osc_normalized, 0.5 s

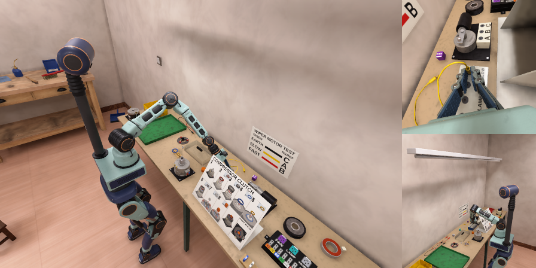R 569 -377 78, 25 -66 -70, -94 -35 0, 11. Base. Camera -170 -908 1048, 52 62 -59, 78 -62 5

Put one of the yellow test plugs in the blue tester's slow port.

[0.000, -0.001, 0.015, 0.000, -0.004, 0.004, 0.68, 0.000, 0.000, 0.000]
